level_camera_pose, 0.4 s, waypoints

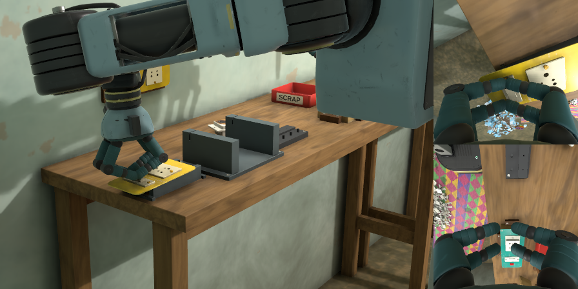R 265 291 1483, 0 100 0, -79 0 62, 14, tips 19 -15 109, 19 15 109, -19 15 109, -19 -15 110. L -142 408 1055, 9 99 -7, 88 -5 48, 0, tips 19 6 109, 19 -6 109, -19 -5 108, -19 5 108. Base. Camera 434, 0 31 95, 100 0 0
R566573621500600500421500562014t500500500i500500500m500500500r500500500 L465602514509599493588495548000t500500500i500500500m500500500r500500500 B500500500

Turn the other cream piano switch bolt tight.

R566573621500600500421500562013 L465602514509599493588495547000t500494495i500510492m500509493r500492493
